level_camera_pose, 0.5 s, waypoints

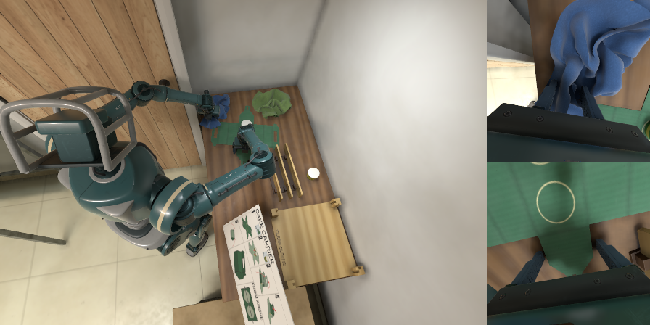R 51 1167 587, 0 100 0, 100 0 -5, 100. L -142 1161 809, 1 96 27, 100 1 -9, 44. Base. Camera 1179, 4 91 41, 100 -4 0
R513792397500600500600500495100 L464790452501596527600501491044 B500500500

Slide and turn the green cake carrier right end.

R513793396500600499600500495072 L464791452501596527600502491030
